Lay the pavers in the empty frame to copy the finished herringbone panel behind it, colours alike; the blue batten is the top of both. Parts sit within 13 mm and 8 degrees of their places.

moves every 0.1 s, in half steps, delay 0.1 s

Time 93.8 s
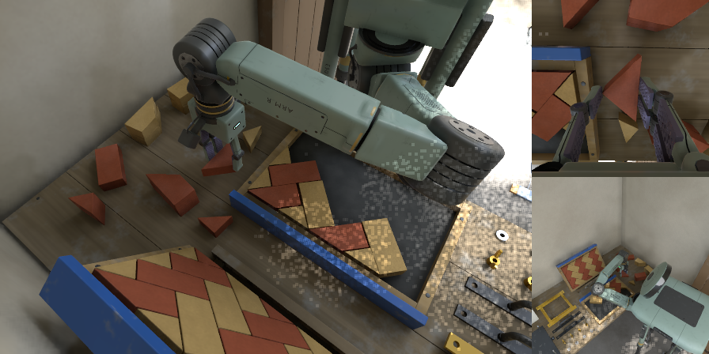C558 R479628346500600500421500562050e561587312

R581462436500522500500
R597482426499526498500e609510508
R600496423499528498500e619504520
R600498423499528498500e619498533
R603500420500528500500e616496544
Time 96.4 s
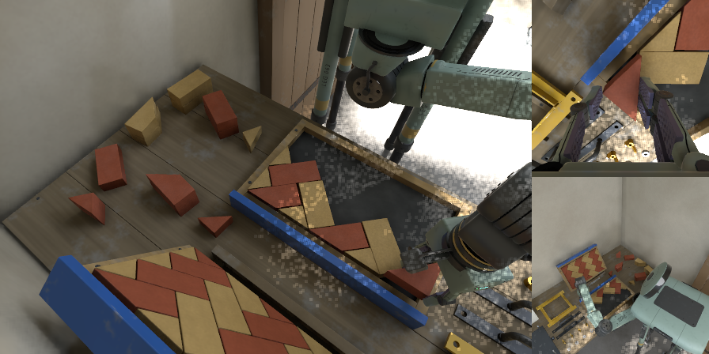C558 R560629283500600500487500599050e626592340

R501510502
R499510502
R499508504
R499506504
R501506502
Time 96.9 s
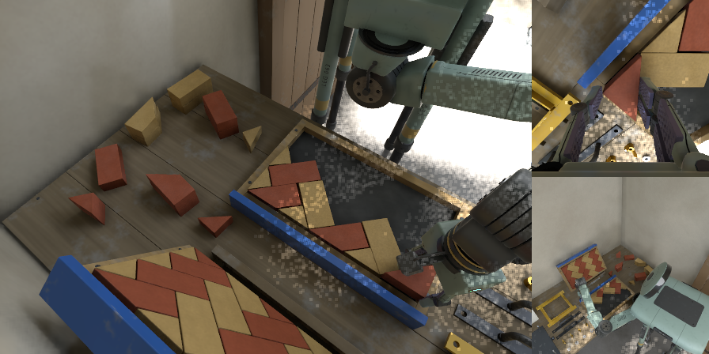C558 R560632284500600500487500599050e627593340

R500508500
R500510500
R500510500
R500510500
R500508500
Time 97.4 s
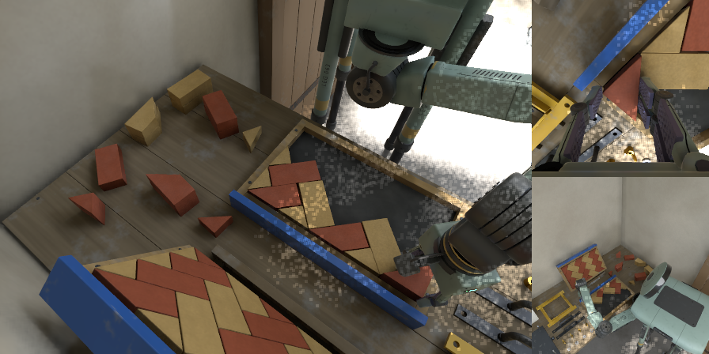C558 R560635284500600500487500599050e627594340

hold
hold
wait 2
R500500500500500500510
R500500500500500500508
hold
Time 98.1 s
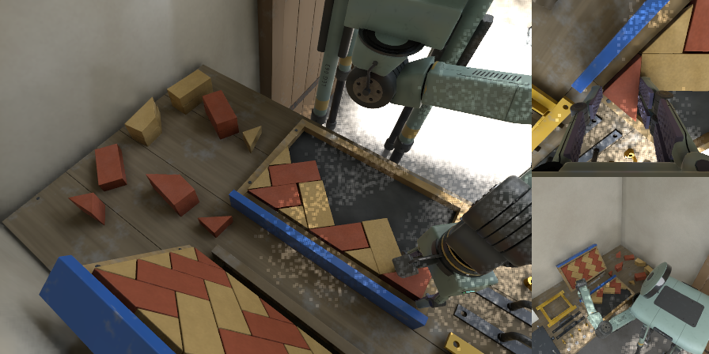C558 R560636284500600500487500599051e628595340

hold
R500496500
R500486500
R497474503500502500500
R489462512500504500500
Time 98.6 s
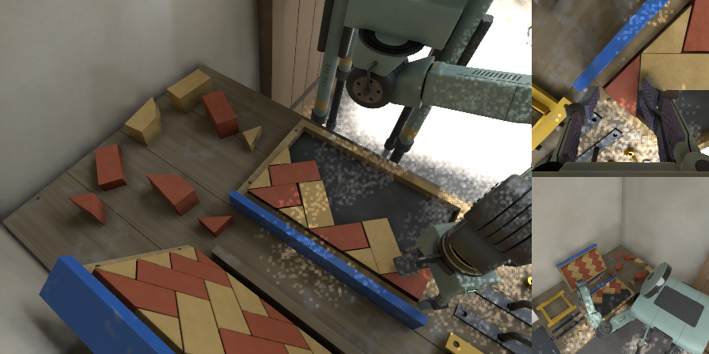C558 R560634284500600500487500599058e627593340

R477458526500508500500
R460468548500516500500
R443484566500524500500
R429494582500530500500
R422500593500532500500
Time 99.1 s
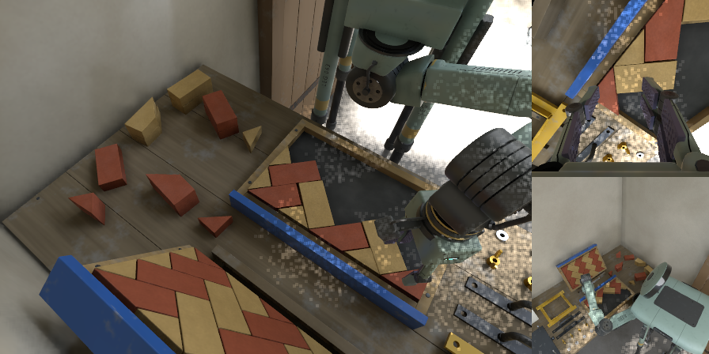C558 R549626296500600500502500600058e624589339

R417500599502534499500
R417500599502534499500
R413500600502536501500
R412500600502536501500
R412500602502536501500
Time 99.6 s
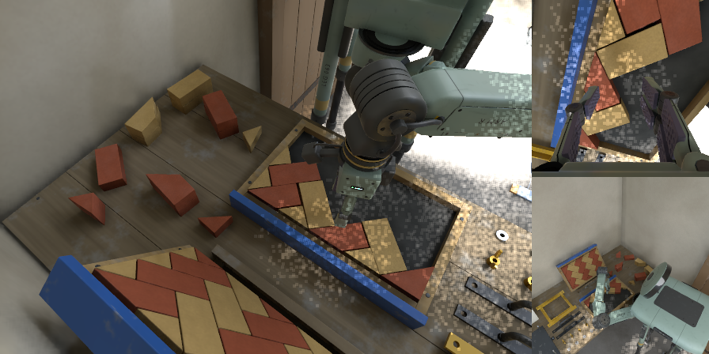C558 R527626322501600500533500594058e612584331

R415502599502534501500e417482454
R415500599501536502500e399494445
R415500597501536502500e381506440
R413500600502536501500e367508447
R412500602502536501500e354506459
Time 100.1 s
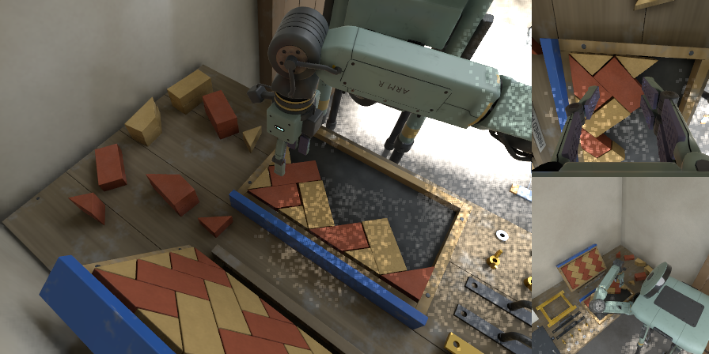C558 R504626349501600499562500578058e583582317

R413500600502534501500e349506473
R413502600502534501500e347500493
R417502597501534502500e346512503
R420500594501534502500e353510518
R428500581502528501500e383500528
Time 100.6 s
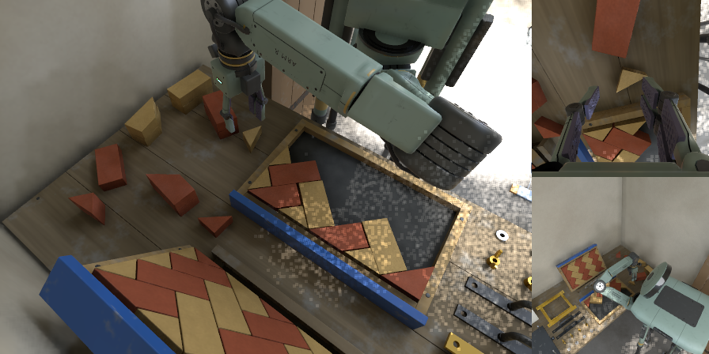C558 R481626375501600500584500555058e543583316

R444500563501522502500
R463500543501516502500
R478500524501508502500
hold
hold
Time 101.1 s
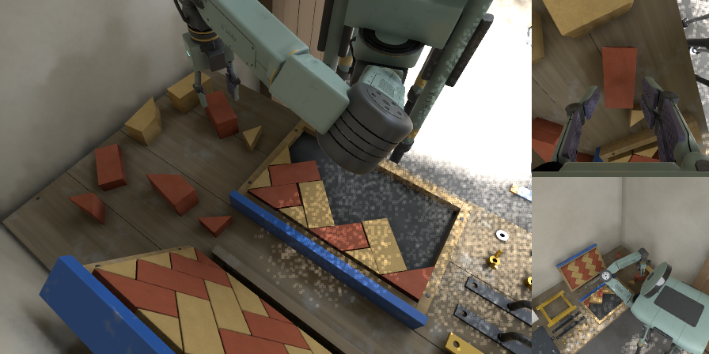C558 R471626388501600500591500541058e529581321

R500500500
hold
R500500500500500500507
R500502500
R498506501
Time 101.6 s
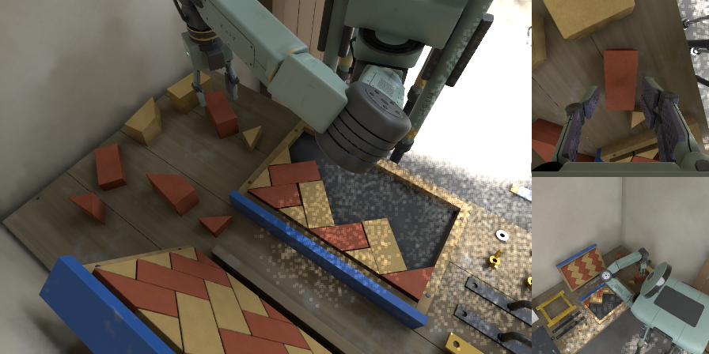C558 R470626388500600500591500541062e529581321

R499512502
R499520502
R500526500
R500528500
R500522500
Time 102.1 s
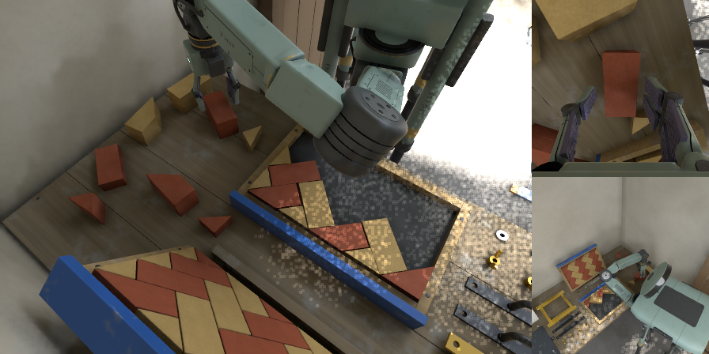C558 R470632388500600500591500541065e528583321

R500514500
hold
hold
hold
R500500500500500500477
hold
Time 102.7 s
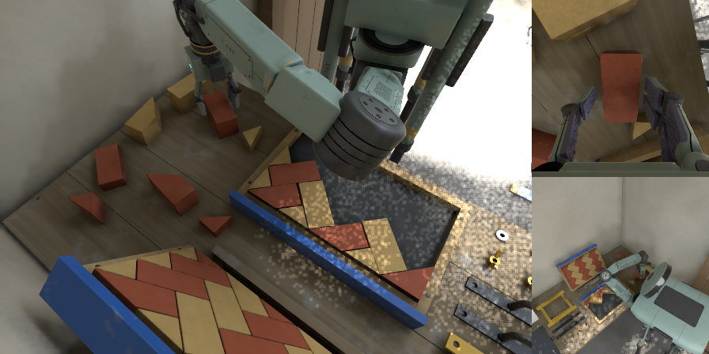C558 R470634388500600500591500541065e528584320

hold
hold
hold
hold
R500496500
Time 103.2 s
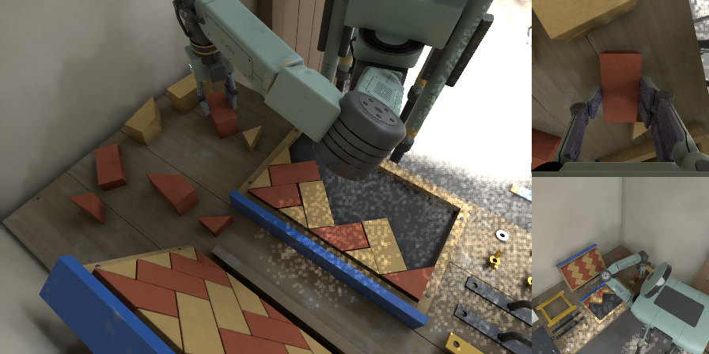C558 R470634388500600500591500541050e528584320

R500486500
R500472500
R503454497
R510448491500496500500
R525460478500488500500
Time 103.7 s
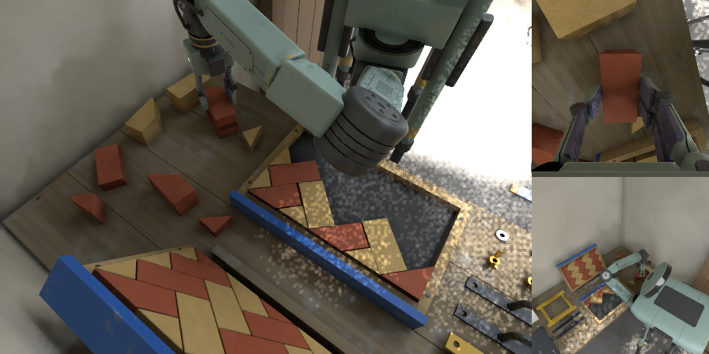C558 R470627388500600500591500542050e530581321

R542478460500478500500
R563490441500468500500
R578496426502460499500
R587498417499456498500
R593498413499452498500
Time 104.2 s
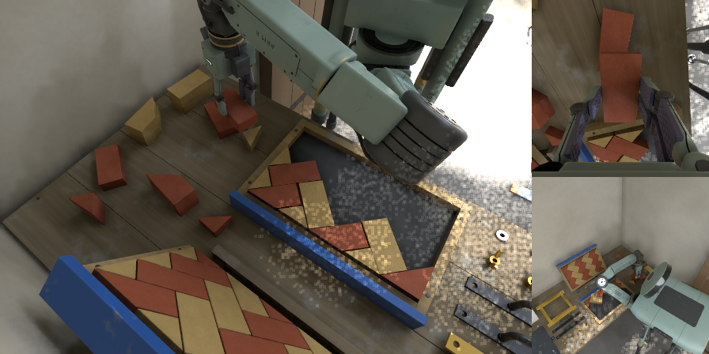C558 R486623373499600501576500565050e556582314

R591498416499452498500
R594500412499452498500
R594500412499454498500
R593498413499454498500e643512542
R593498413499452498500e639506558
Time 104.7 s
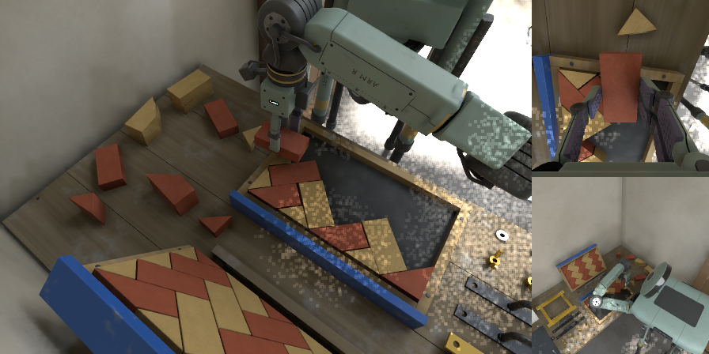C558 R508623353499600500546500589050e586589315

R591498416499452498500e630494575
R591502414499452498500e616498577
R587506417499456498500e596500575
R574516429498462501500e572494572
R558520444498470499500e552498555
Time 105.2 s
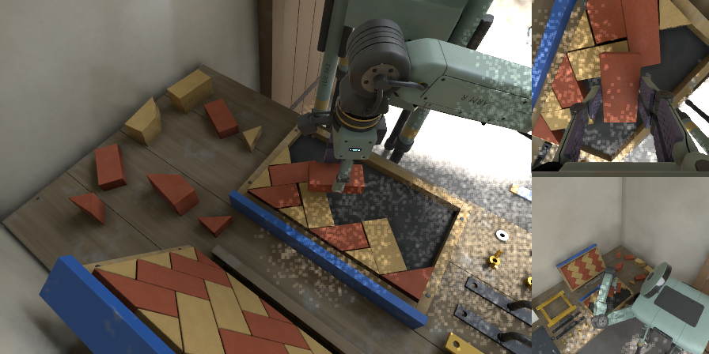C558 R535624328500600501500499600050e623590337

R539516463499480498500e530506529
R520510477500490500500e514506512
R507504489500496500500
R501500498
hold
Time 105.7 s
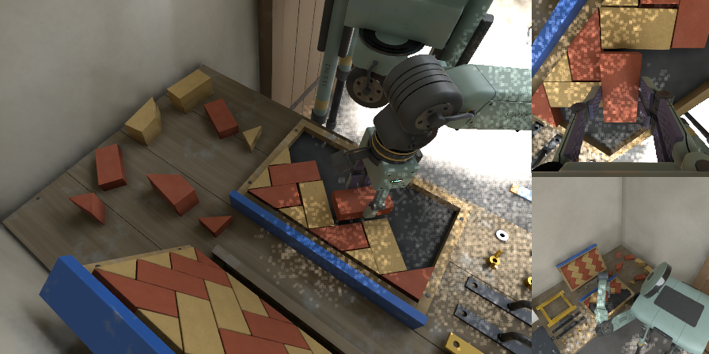C558 R542627321500600501487499599050e627591341

hold
R501506502
R501514502
R500520500
R498522499
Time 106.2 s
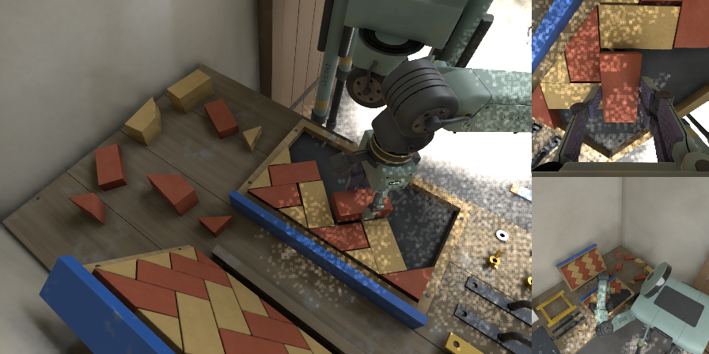C558 R542631321500600500487500599050e628592341

R498520499
R498516499
R498510499
R498508499
R498504499
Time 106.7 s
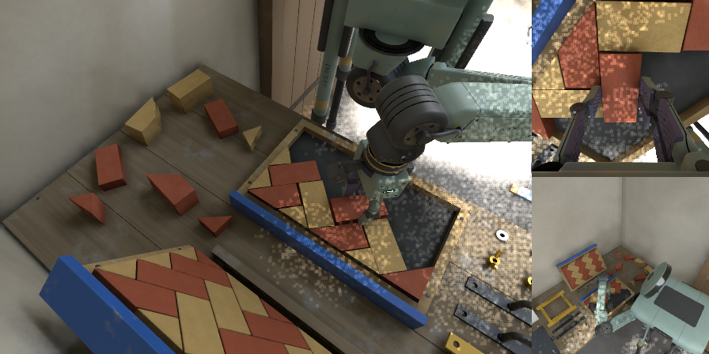C558 R542635321500600500487500599050e628594340

R499502498
hold
hold
hold
R500500500500500500514
hold
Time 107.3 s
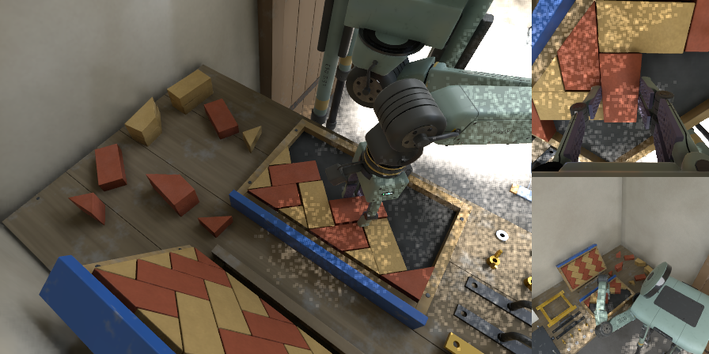C558 R542636320500600500487500599050e628594340

hold
hold
hold
hold
R500494500
R500484500
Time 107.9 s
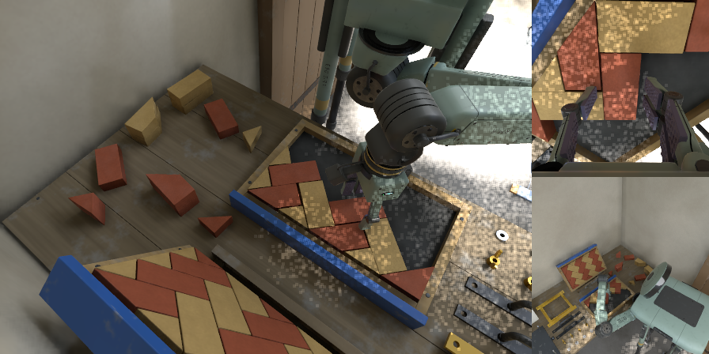C558 R542636320500600500487499599064e628594340

R499470502
R497458505500498500500
R487460512500496500500
R472474525500494500500
R453490544500490500500
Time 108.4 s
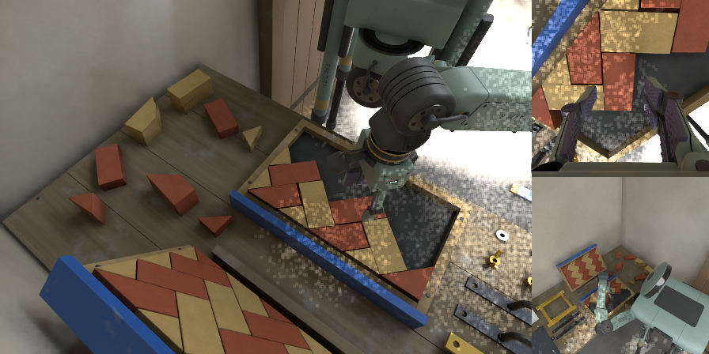C558 R540627322500600500485500599064e626590340

R434496564500486500500
R422498578500484500500e437460465
R413500585500482500500e413488435
R408502589502480499500e392500420
R408502589502482501500e375506421
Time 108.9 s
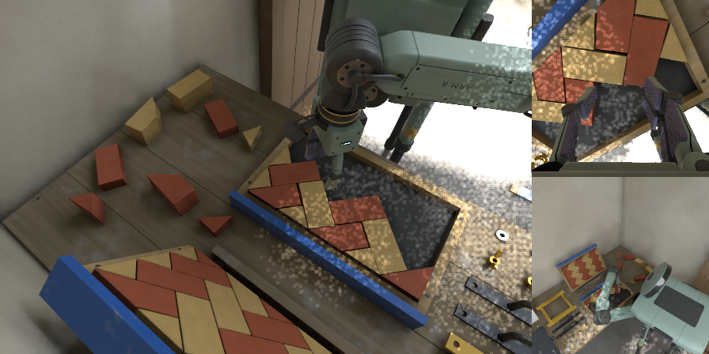C558 R522626339500600499473501596064e611581332

R408500589501482502500e364502431
R408500589501480502500e351504443
R406500589502480501500e341506459
R408500589502480501500e337514473
R408500589501480502500e334516490
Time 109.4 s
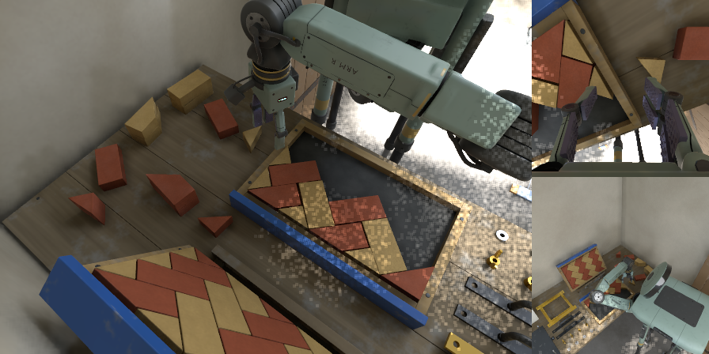C558 R495626365500600500454500589064e564581315

R408500589500480500500e345504512
R407500587502482501500e354504528
R407500587502482501500e361510537
R406502589501480502500e365510550
R406502589501480502500e379502562
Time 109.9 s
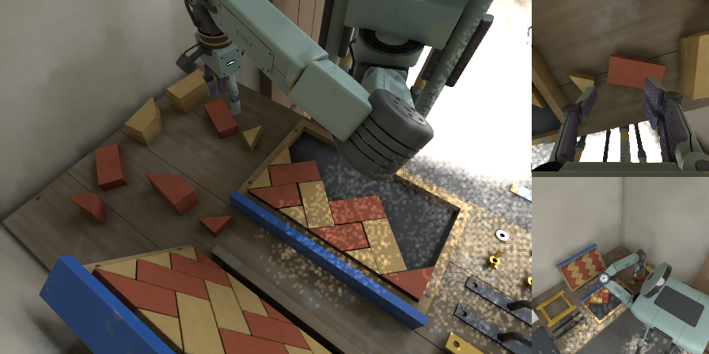C558 R471626389501600500439500579064e524582323

R414500581501482502500e393512562
R426500571501484502500e411512559
R445502552501488502500e441504547
R462502535501492502500
R478502517
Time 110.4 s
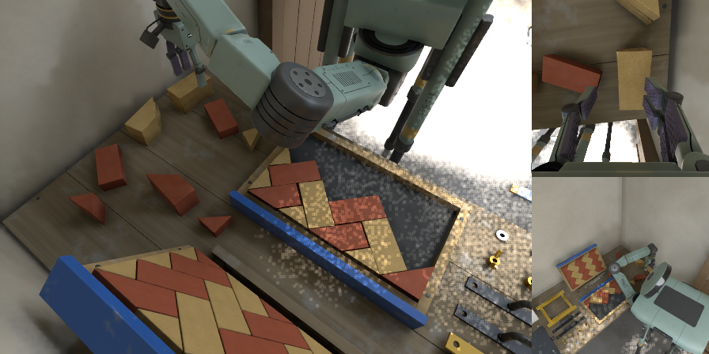C558 R452626407501600500429501570064e504583337

hold
hold
hold
R500510500
R498520501
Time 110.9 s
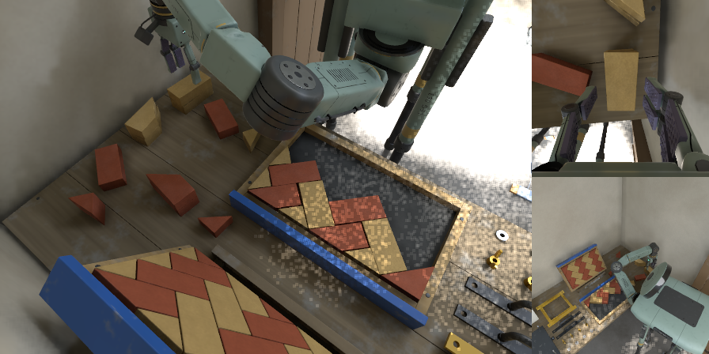C558 R450626409500600500428500569064e503583338

R498528501
R500530500
R500524500
R500516500
hold
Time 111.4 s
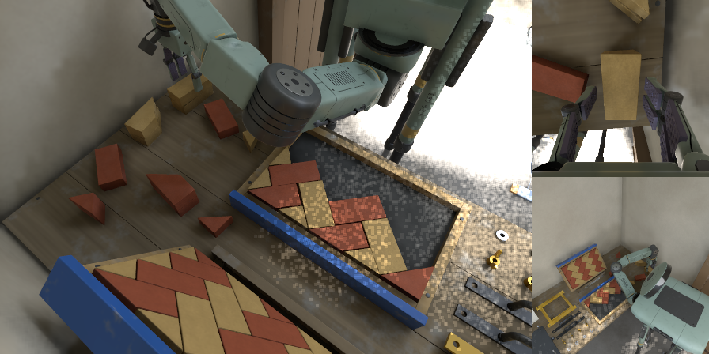C558 R450633409500600500428500569064e503586337

hold
R500500500
hold
R500500500500498500477
hold
R500500500500500500500
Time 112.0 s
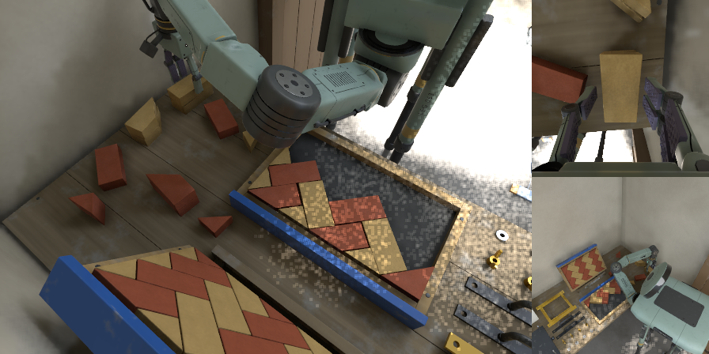C558 R450634409500600500427500569064e503586337

hold
hold
hold
hold
hold
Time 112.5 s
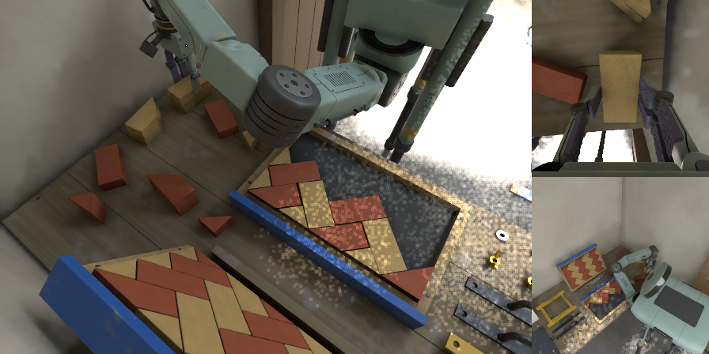C558 R450634409500600500428500569050e503586337

R500498500
R500490500
R502478499
R510458493500498500500
R522446483500494500500
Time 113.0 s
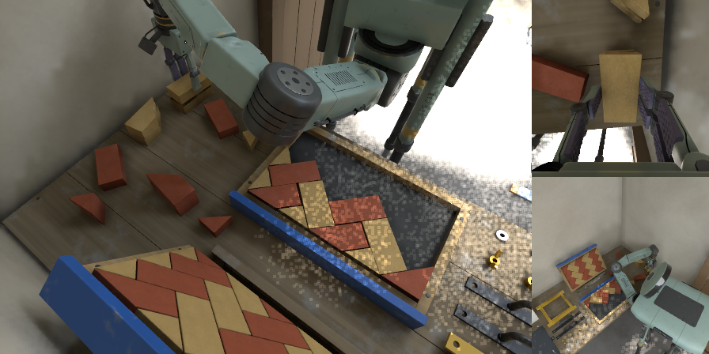C558 R451629408500600500427500569050e504584337

R539454465500486500500e540484473
R560472450500482500500
R578488434500476500500
R592496424499472498500
R598498418499470498500e612510436
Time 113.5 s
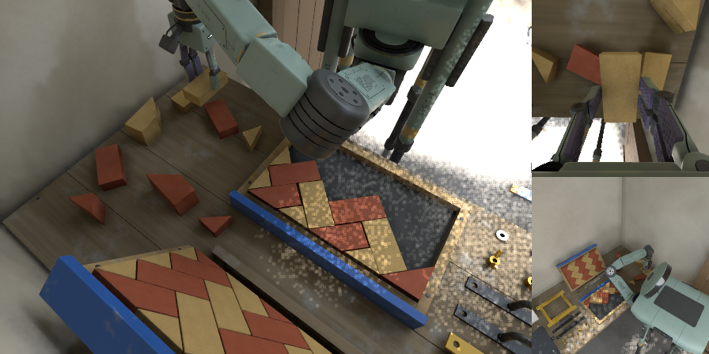C558 R468623394499600500416499554050e523581324

R599498415499468498500e618518441
R601500415499468498500e627522449
R602500416499468498500e634526459
R601500415499470498500e637532470
R599498415499470498500e643532483
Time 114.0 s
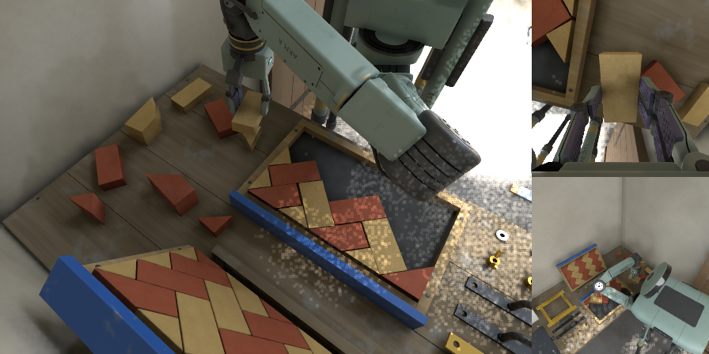C558 R495623371499600500404499528050e558588312

R601498414499468498500e666514508
R602500416499468498500e681496537
R599500420499470498500e671498554
R595504421499470498500e657504567
R583512429499474498500e634502574
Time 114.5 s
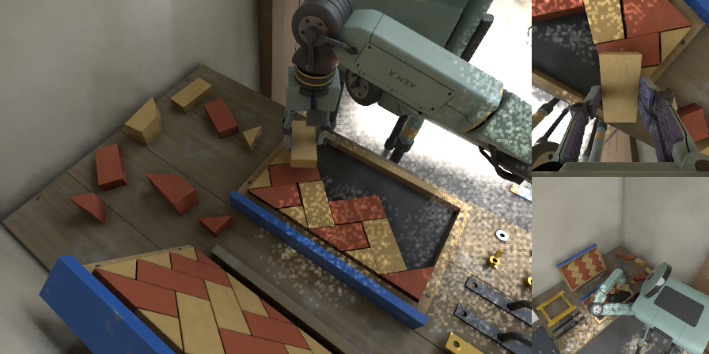C558 R521623349499600500400499500050e603591321

R572520440499478498500e609496577
R548518460499486498500e573490561
R530512474500490500500e544494541
R513504488
hold
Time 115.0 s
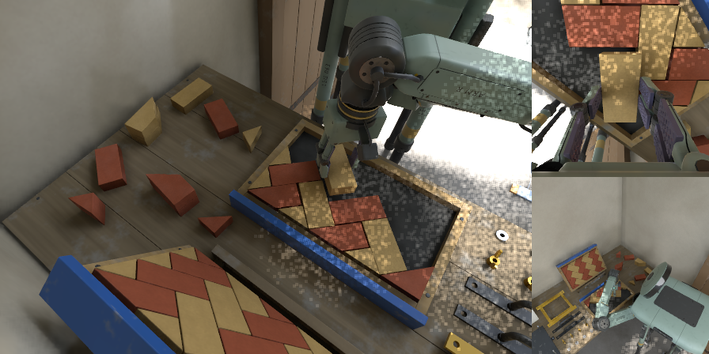C558 R533627339499600500401499487050e621591335

hold
hold
R500506500
R500516500
R500522500
R500522500
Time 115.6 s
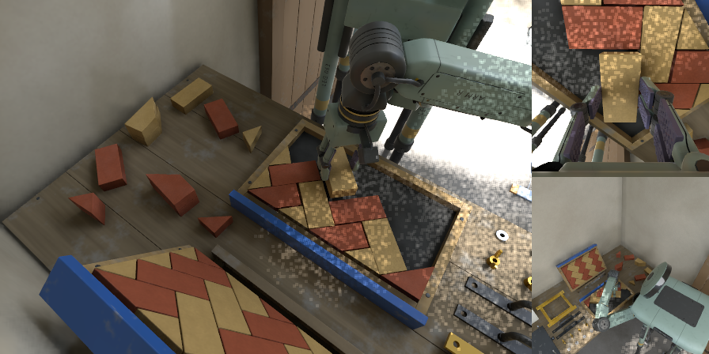C558 R533630339500600500401500487050e621592334

R500518500
R498514499
R495512497
R495510497
hold
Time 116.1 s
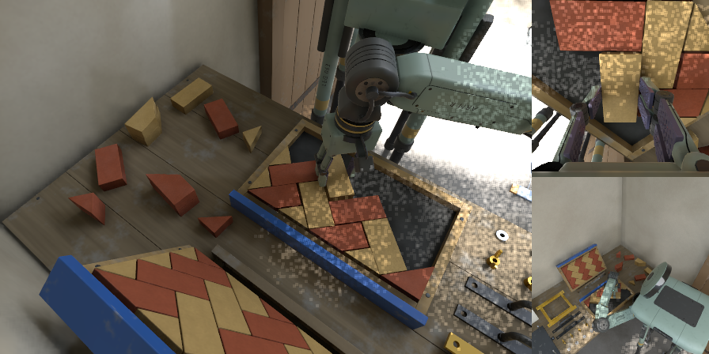C558 R533635339500600500401500487050e621593333

R500502500
R500500500
hold
hold
hold
R500500500500500500514
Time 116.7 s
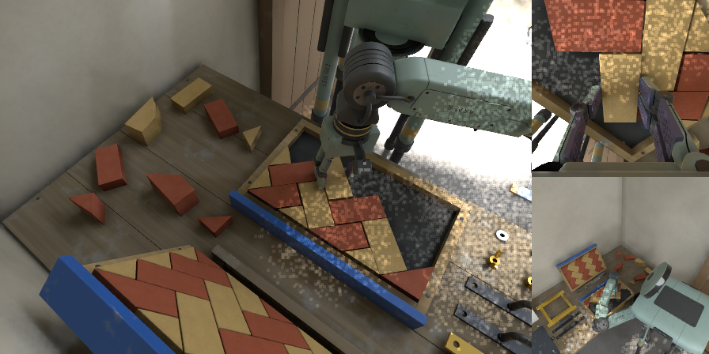C558 R532636339500600500401500487050e621594333

hold
hold
hold
hold
hold
R500494500
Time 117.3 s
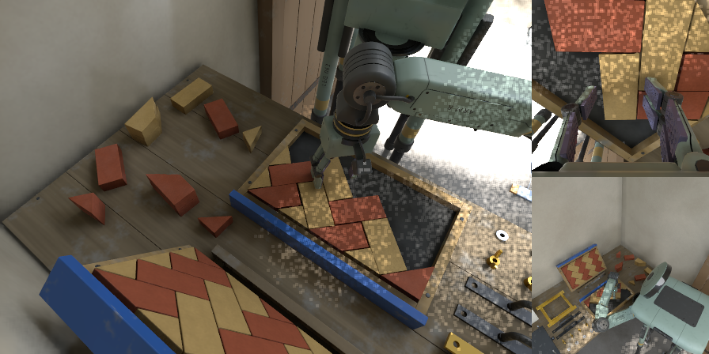C558 R532636339500600500401500487064e621594333

R500484500
R494472500500498500500
R481460500500496500500
R460460498500492500500
R434474497500486500500
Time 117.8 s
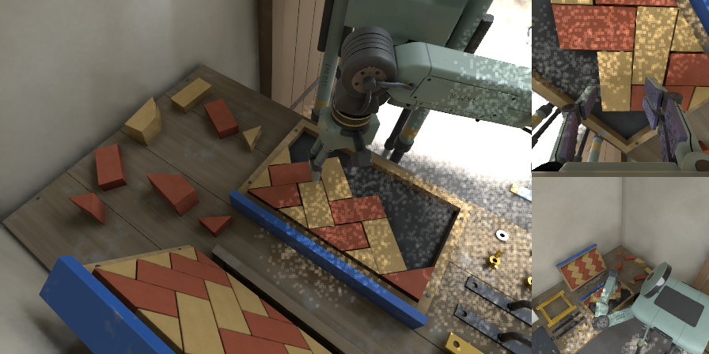C558 R528628338500600500401500484064e616587332

R408488493500480500500e411452462
R388496490500474500500e381488432
R374498491500472500500e364504427
R368500492500470500500e355510438
R370502494498472501500e367500461
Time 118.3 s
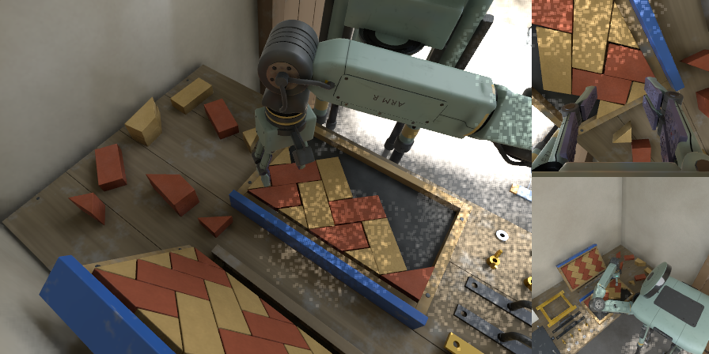C558 R502626336501600500407501464064e592582320

R366502493499470502500e367502474
R367502490499470502500e369508484
R367502490501472502500e371506496
R378502491501474502500e386496510
R398502494499476502500e409494516
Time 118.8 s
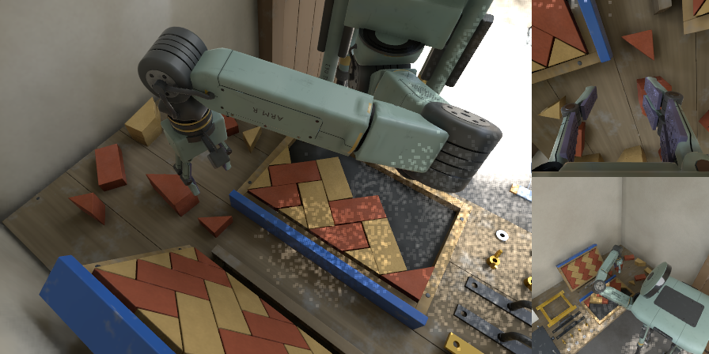C558 R464626334501600501421501439064e550582315

R423500494499482502500
R448502495499488502500
R472502496
hold
hold
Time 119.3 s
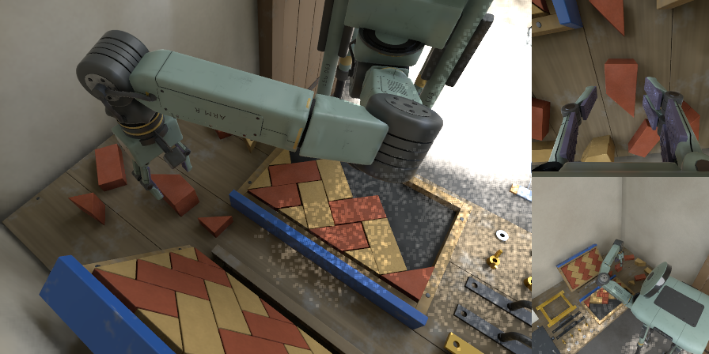C558 R451626333500600500427500431064e539581318

hold
hold
R500510500
R499520502
R499528502
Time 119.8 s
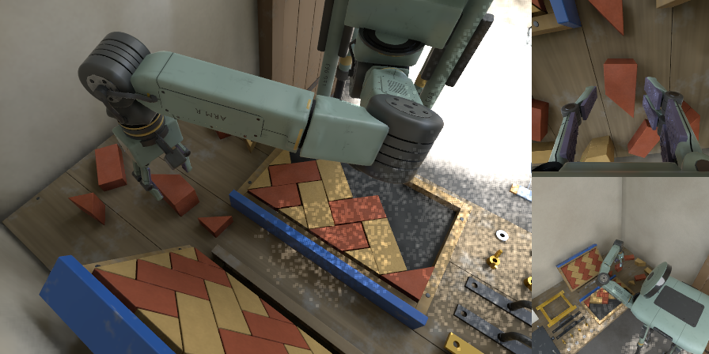C558 R451628333500600500427500432064e539582317

R499530502
R500526500
R499518498
R500508500
hold
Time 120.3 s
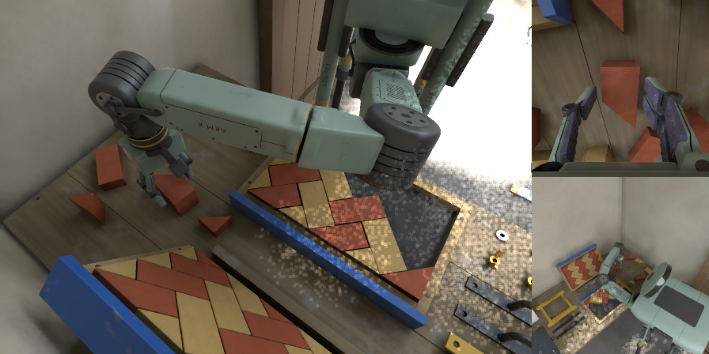C558 R451634334500600500427500431064e539584316

hold
hold
R500500500500500500477
hold
hold
hold
